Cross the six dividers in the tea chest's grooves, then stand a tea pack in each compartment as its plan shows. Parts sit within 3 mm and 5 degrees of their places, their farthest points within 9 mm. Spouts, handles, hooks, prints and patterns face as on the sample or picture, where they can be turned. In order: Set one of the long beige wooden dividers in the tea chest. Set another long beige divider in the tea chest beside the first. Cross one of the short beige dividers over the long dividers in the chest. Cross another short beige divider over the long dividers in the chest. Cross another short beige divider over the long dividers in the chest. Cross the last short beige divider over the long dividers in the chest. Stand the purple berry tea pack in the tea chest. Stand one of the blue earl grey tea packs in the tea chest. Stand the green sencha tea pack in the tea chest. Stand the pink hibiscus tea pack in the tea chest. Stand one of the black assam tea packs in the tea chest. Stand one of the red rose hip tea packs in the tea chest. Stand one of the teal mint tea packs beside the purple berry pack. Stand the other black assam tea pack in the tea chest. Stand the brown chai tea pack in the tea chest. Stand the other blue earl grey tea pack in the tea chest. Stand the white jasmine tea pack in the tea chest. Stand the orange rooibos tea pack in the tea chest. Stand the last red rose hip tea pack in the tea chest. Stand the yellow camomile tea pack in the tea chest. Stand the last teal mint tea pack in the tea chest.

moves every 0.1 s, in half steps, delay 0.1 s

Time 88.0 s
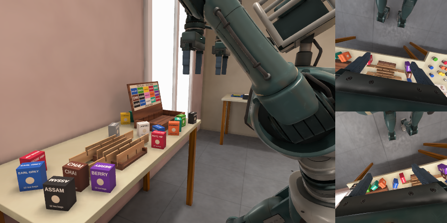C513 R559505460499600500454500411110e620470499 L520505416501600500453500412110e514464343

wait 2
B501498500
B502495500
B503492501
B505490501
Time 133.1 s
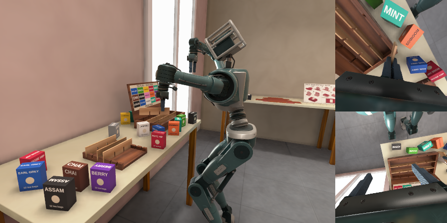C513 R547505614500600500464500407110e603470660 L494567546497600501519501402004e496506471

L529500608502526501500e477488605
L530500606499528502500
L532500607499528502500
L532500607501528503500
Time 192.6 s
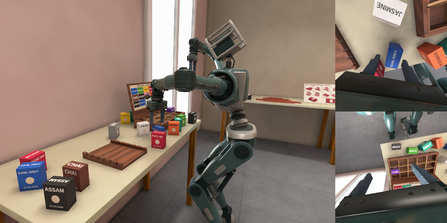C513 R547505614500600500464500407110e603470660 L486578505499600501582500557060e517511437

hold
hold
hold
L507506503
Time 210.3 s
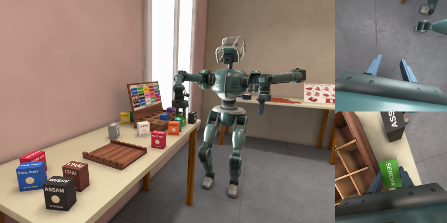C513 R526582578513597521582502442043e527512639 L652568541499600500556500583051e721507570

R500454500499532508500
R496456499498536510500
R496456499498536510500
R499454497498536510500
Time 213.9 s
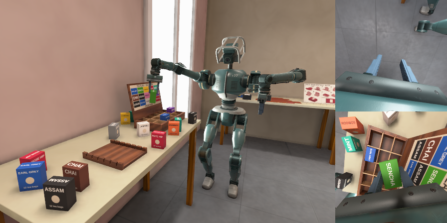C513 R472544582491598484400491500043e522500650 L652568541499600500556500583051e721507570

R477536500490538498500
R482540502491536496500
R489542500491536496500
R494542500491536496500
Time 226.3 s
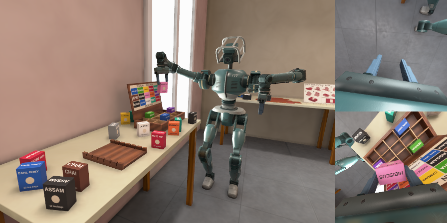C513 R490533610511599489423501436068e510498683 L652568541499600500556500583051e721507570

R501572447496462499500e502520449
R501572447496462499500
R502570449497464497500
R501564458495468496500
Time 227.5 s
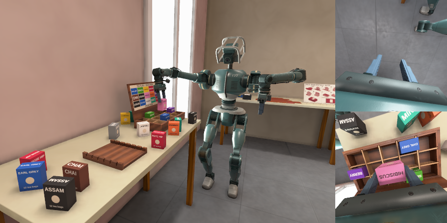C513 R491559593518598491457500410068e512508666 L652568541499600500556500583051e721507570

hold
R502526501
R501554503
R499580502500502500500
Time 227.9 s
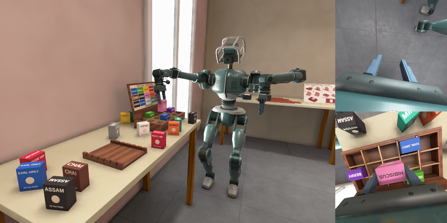C513 R491565593518598491457500410068e511510667 L652568541499600500556500583051e721507570

R498588499
R500576500
R500554500
R500528500
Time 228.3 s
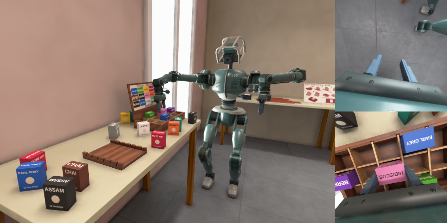C513 R491581593518598491457500410068e510517666 L652568541499600500556500583051e721507570

R500510500
R500502500
hold
hold
hold
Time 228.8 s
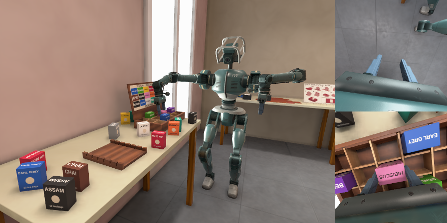C513 R491582593518598491457500410068e510517666 L652568541499600500556500583051e721507570

R500502500
R500504500500498500513
hold
hold
hold
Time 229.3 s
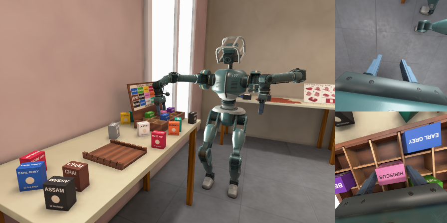C513 R491583593518598491457500410081e510518666 L652568541499600500556500583051e721507570

R502494501
R500470500
R503444499500504500500e500470504
R515444501500514500500
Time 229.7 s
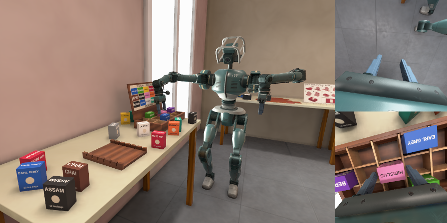C513 R491577593518598491456500410081e510515667 L652568541499600500556500583051e721507570

R530458505501526503479
R540478507503534503500
R547490505503538503500
R547496505503538503500
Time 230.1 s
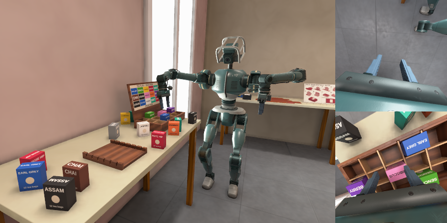C513 R499571594514598489437500422060e509510673 L652568541499600500556500583051e721507570

R549496506501540503500
R549498506501540503500
R548498508502538501500
R549498506500538500500e501482515
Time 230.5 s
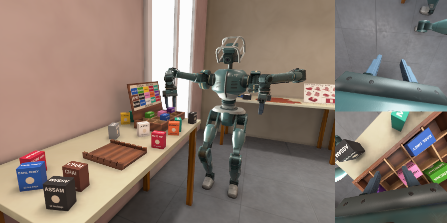C513 R509570595508599486417499444060e509508678 L652568541499600500556500583051e721507570

R547500505499540502500
R549500506499540502500
R549500506497538501500
R548498508498538499500
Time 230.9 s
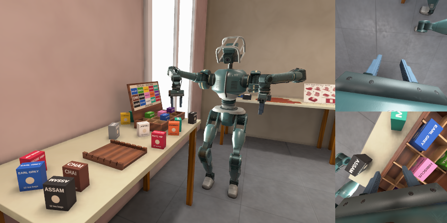C513 R520570596502599483405497469060e509504679 L652568541499600500556500583051e721507570

R547500507498540499500
R549500506497540501500
R549502506496538500500
R549502506496538499500
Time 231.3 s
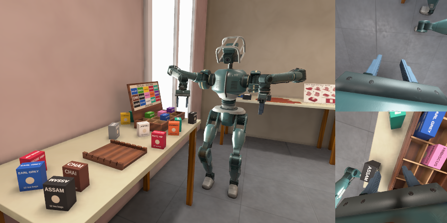C513 R530570598497598481400496498060e509502679 L652568541499600500556500583051e721507570

R547502505496540499500
R547502505494540500500e508482484
R548504508494538500500
R548508508494538498500
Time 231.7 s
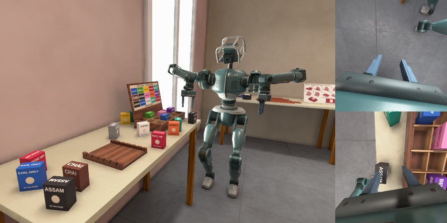C513 R541571599491597479404497527060e511499675 L652568541499600500556500583051e721507570

R545512506494538498500
R536518505494532498500
R525524503494524498500
R511520500498514499500
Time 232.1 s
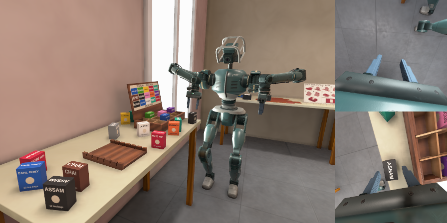C513 R548575600487596477412500548060e512499670 L652568541499600500556500583051e721507570

R504512501
hold
hold
hold
R499516497
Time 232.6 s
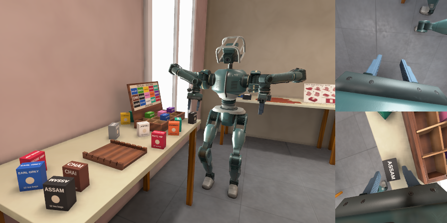C513 R549576600487596477414500550060e513499669 L652568541499600500556500583051e721507570

R497532497
R498540499500502500500e500512489
R498538499e502510488
R500528500
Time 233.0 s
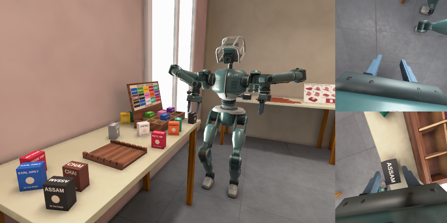C513 R549583599487596477414500551060e513502667 L652568541499600500556500583051e721507570

R500518500
R500508500
hold
hold
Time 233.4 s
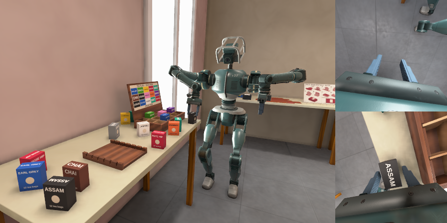C513 R549586599486596477414500551060e513503666 L652568541499600500556500583051e721507570

R500500500500500500482
hold
hold
hold
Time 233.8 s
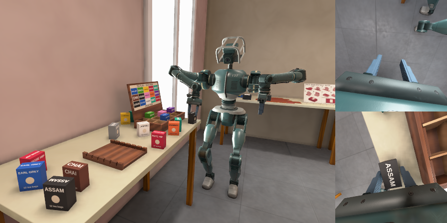C513 R549586599486596477414500551043e513503666 L652568541499600500556500583051e721507570

hold
hold
R500474500
R498446499500498500500
R491420496
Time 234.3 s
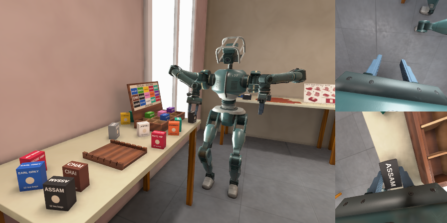C513 R548581599487596477414500550043e513501668 L652568541499600500556500583051e721507570

R479410492500498500500
R461410485500498500500e500468532
R442418478500496500500e502472529
R425436471e498490521
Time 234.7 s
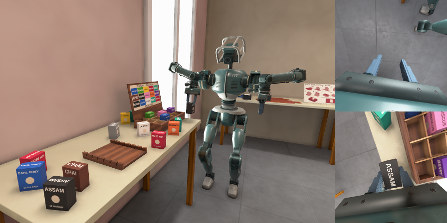C513 R541562597487596477413500549043e513495675 L652568541499600500556500583051e721507570

R412454466500496500500e498502512
R405476463
R402488460499496502500
R401496462
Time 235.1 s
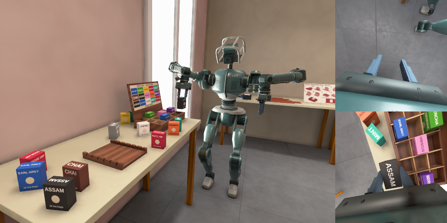C513 R521555589488597477411500547043e512496676 L652568541499600500556500583051e721507570

R399500461499498502500
R401502462499496502500
R399502461
R401504462499498502500
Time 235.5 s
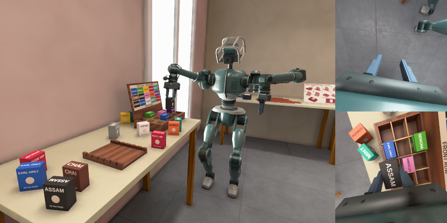C513 R499555581488596476410500544043e512500670 L652568541499600500556500583051e721507570

R406508462500498500500
R424512469
R445516477499498502500
R471516487
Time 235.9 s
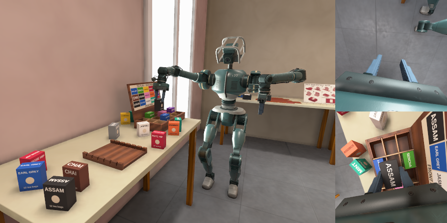C513 R482557575489597477410500543043e515505659 L652568541499600500556500583051e721507570

R489512496
R498508499
R500504500
hold
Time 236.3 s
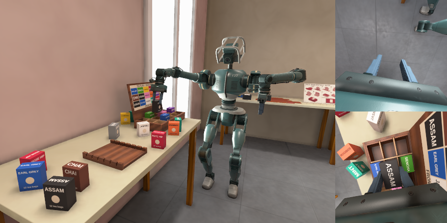C513 R481559575488596476410500543043e515506658 L652568541499600500556500583051e721507570

hold
R503528499
R503558499502500501500
R501582498
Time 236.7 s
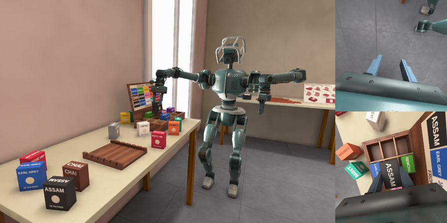C513 R481565575488597477410499543043e515509657 L652568541499600500556500583051e721507570

R501588498e498532493
R500576500
R500554500
R500530500
